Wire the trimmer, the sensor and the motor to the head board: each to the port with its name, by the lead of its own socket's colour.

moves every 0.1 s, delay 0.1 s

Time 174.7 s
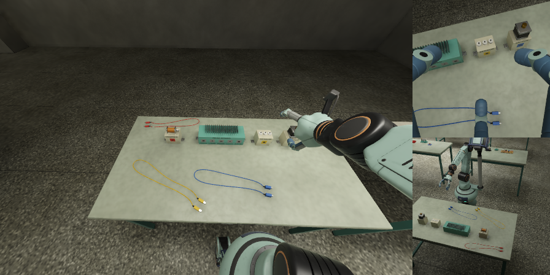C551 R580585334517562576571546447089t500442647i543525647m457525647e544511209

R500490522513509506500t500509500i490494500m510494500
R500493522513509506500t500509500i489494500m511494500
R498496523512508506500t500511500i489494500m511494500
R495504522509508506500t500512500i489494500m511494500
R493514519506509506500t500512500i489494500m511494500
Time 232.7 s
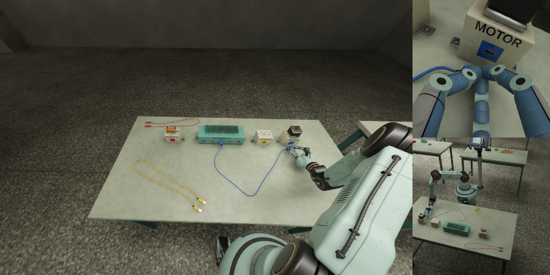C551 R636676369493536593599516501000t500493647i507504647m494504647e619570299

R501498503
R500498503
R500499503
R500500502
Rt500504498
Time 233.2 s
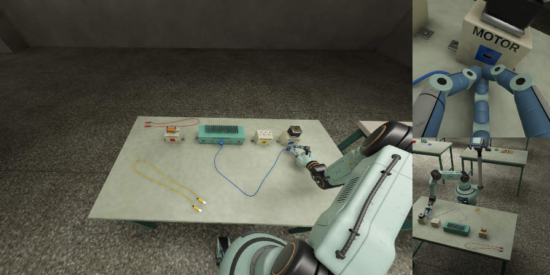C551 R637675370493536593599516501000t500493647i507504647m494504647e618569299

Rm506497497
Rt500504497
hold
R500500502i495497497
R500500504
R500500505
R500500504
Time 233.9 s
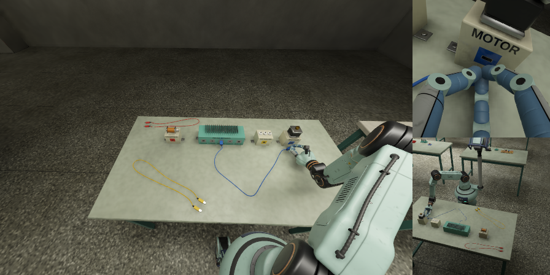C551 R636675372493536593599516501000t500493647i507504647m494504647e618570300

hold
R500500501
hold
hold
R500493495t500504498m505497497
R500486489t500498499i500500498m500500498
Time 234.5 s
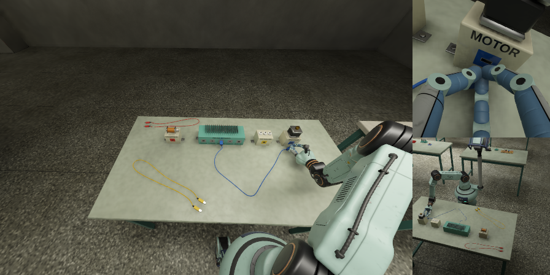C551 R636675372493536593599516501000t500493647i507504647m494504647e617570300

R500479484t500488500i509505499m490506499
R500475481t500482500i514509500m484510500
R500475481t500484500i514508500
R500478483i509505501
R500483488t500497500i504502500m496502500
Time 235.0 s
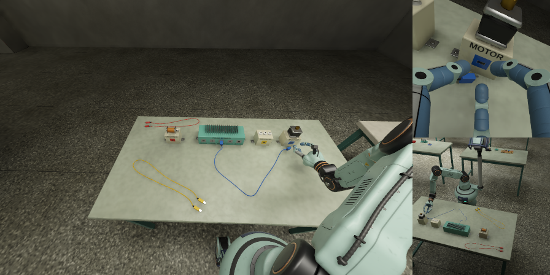C551 R637663363493536593599516501032t500475647i520511646m480513647e617558294

R500489492
R500495496t500501500m500499500
R500498499
hold
hold
R499501501496499503500t500505500i496498500m505497500
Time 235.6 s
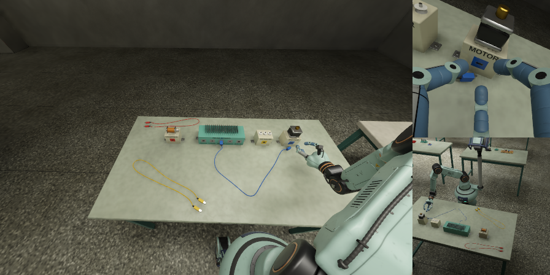C551 R636658360493536593599516501035t500474646i522513646m478513647e616553290

R498501501491497505500
R497501502487497506500t500505500i496498500
R497502502485497506500t500508497i490494496m511494495
R496502502483498504500t500501500i499499500m502499499
R496502503482499502500m498501501
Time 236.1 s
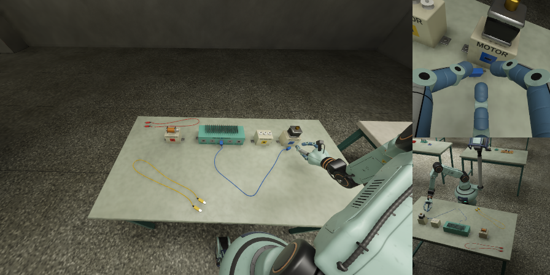C551 R635659361486551585597525501021t500481646i516510646m484509646e613548289

R496502503482500500500
R496502503482502498500
R495502502482503497500
R495502503483504495500
R495503503485505493500
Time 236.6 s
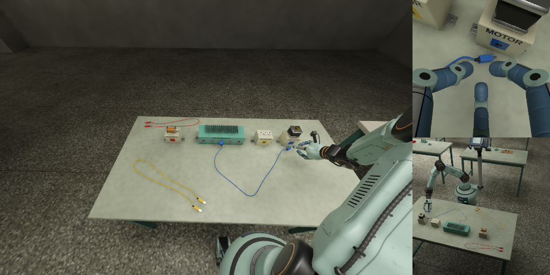C551 R633661361488576564597523491023t500480646i517510646m483510647e603541291

R495504503486507491500
R495504504488508489500
R494505504490508487500
R494505504493509486500
R494506503495509485500
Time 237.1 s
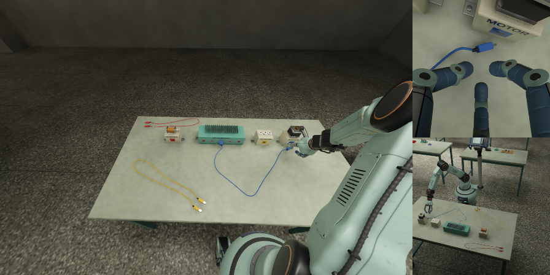C551 R631664363510589544597501475024t500480646i517510646m483510647e592537296

R494507502496508486500
R494507503498507487500
R495507504500506486500
R495508505503506485500
R496510505505506485500
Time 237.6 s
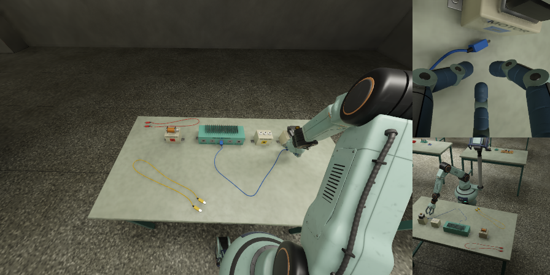C551 R629667365539585536589475462024t500480646i517510646m483510647e582539302

R497511506508505487500
R498511506509503490500
R500510506507501494500
R501508505505501497500
hold
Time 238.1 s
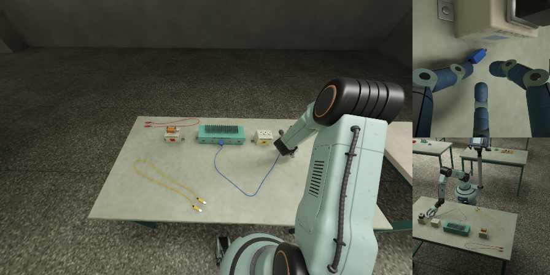C551 R628672368558569543580463452024t500480646i517510646m483510647e578548311

hold
hold
hold
hold
R504503505
R509505510
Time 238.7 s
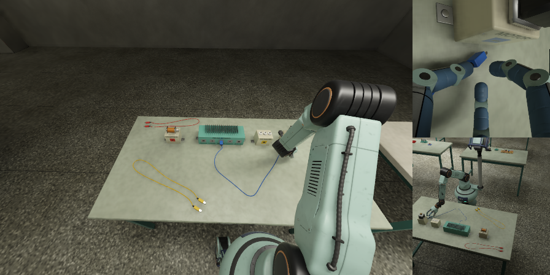C551 R628673369559568544579464450024t500480646i517510646m483510647e578549312

R509505510
R506505507
R504506505
R504507504
R504507503
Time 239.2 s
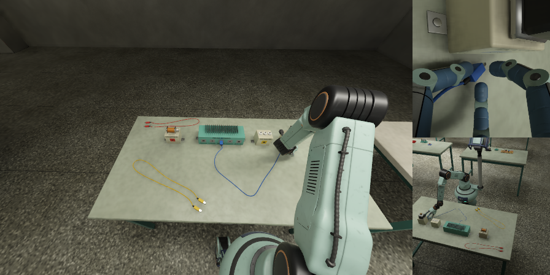C551 R632676373559568544579463450024t500480646i517510646m483510647e580553314

R503507501
R501504501
hold
hold
Rt500505500i496498500m505497499
hold
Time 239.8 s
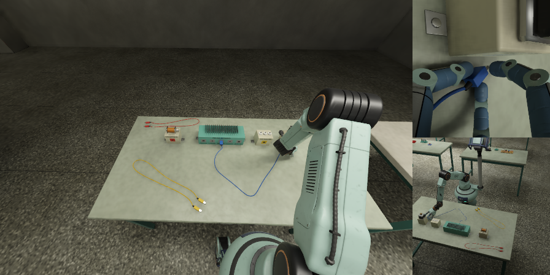C551 R633678374559568544579464450024t500480646i517510646m483510647e581556315

Rt500505500i496498500m505497500
Rt500505500i496498500m504498500
Rt500499500i496498500m499500500
Rt500502499i498499499m503497498
Rt500506497i494497496m508494495
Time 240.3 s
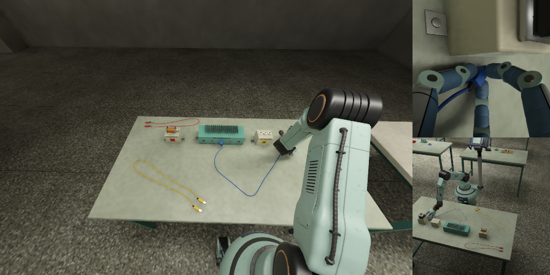C551 R633678374559568544579464450013t500485647i512507647m487509647e581556315

Rt500511495i490494494m513492493
Rt500512494i490494493m514491492
Ri492495496m512490493
Rt500507497i497498498m508492495
hold
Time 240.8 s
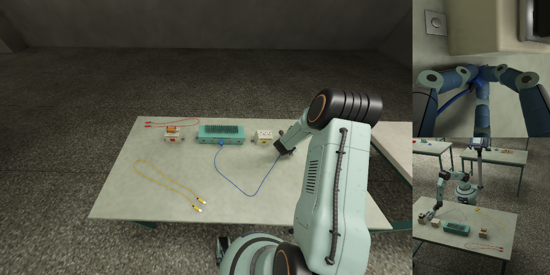C551 R633678374559568544579464450008t500487646i507505644m489508646e581556315

hold
R500499500m507492495
R501498499
R501497498
R502495497
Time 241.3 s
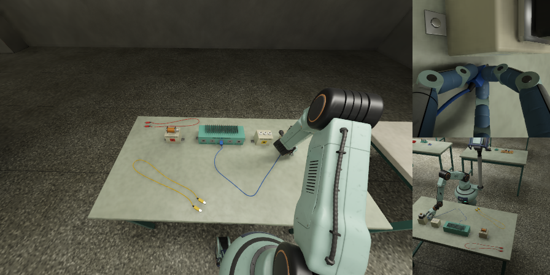C551 R633678374559568544579464450008t500486646i508505644m489508646e581555315

R502494496
R502494496m507491495
hold
hold
hold
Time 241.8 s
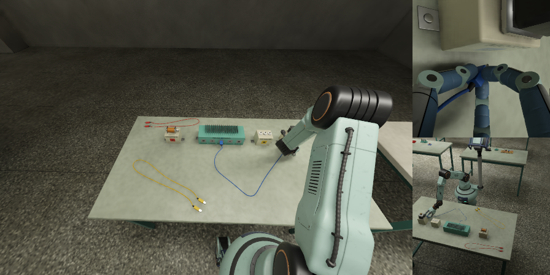C551 R634676372559568544579464450008t500486646i508504644m489508646e582553313

R501499498502500503500
R502499495505501506500
R503499493509502509500t500508496m506490495
R503500492511503511500
R503500492511503512500
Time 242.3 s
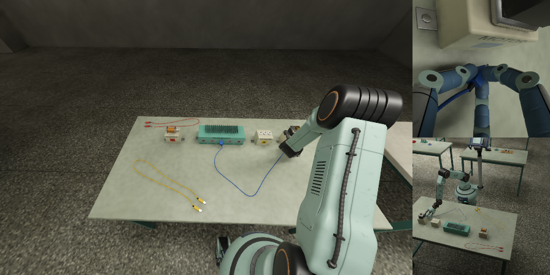C551 R635675371554569548581474447008t500486646i508504644m489508646e585551311

R504501491511502512500
R504501491511502512500
R503500493511503512500
R502500495510502511500
R501501496508501508500i497499499
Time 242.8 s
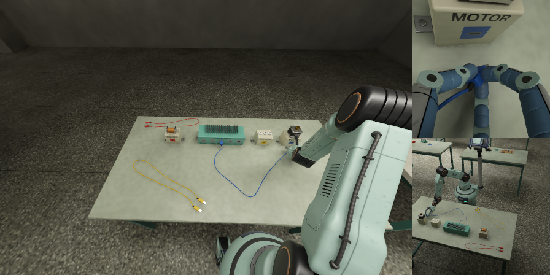C551 R636675367541568560580504440008t500486646i508504644m488507646e592550307

R502503495504501505500
R502504495
R502504496
R502505497t500506497i498499499m506493496
R502503497t500502499i499500500m502497499
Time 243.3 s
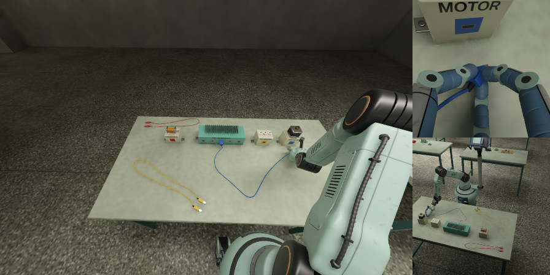C551 R637677364536567565579515440008t500486646i507505644m488507646e596551305

R502500498499499499500t500499500i501501500m499501500
R503499498496498497500t500497500i503502500m497502500
R503499497494497495500t500495500i505503500m496502500
R504498496494497495500t500494500i507504502m495502500
R505499495494497495500t500496500i507503502
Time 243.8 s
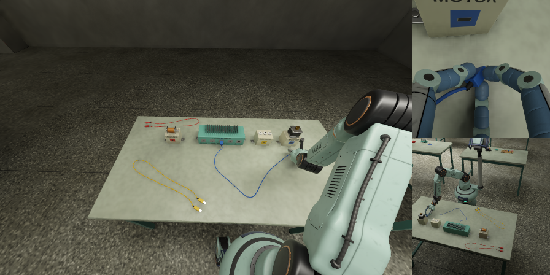C551 R638677363537569562581509442015t500483647i510506644m485509647e597551305

R505499495494497495500i506503502m498501500
R504499495496498496500
R504500495497499497500
R503501495497499498500
R503501496496498498500
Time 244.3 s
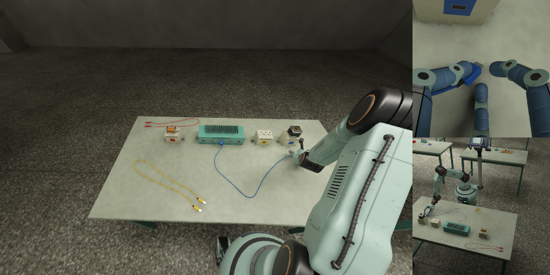C551 R641677360540571558584497445026t500479647i517510646m482511647e597550304

R502501497496498497500
hold
R500500500498499499500
R500500500
hold
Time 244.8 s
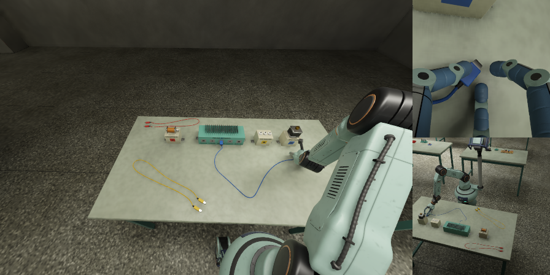C551 R642677358541573555585491448026t500479647i518510646m482511647e596549304

hold
R500496500t500488500i511506500m489506500
R500491499t500483500i515509500m485508500
R498486498t500486500
R496483497m493504500
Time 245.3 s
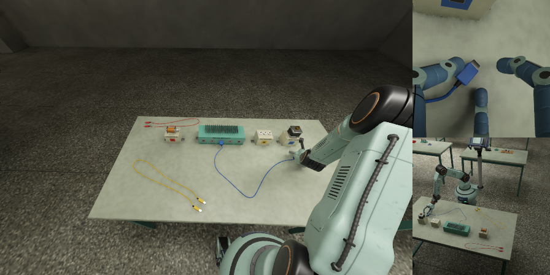C551 R642675358541573554585491448050t500466647i528516646m472516647e596548303

R493482495
R490483492
R491485492
R493489494
R496495497
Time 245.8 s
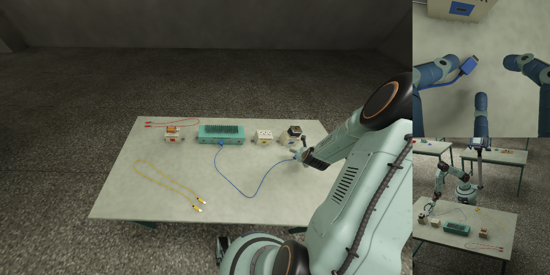C551 R638666355541573555585491448060t500462647i532519646m467519647e591539298

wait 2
Ri501500500
Rt500494502i506503502m494504502
Rt500479504i518510504m482511504
Rt500468502i530517502m470517501
Rt500465498i531518498m469518498
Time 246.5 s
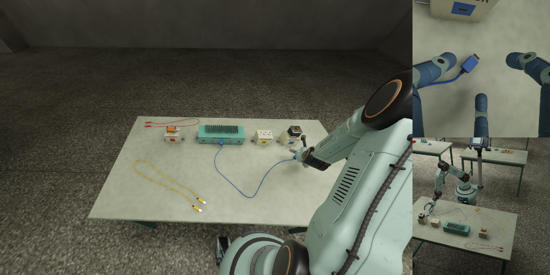C551 R637665354541573554585491448076t500454649i539523649m460523649e590538297

Rt500477496i521512496m479512496
Rt500487497
hold
hold
R500500500500500499500t500507500i495497500m505497500
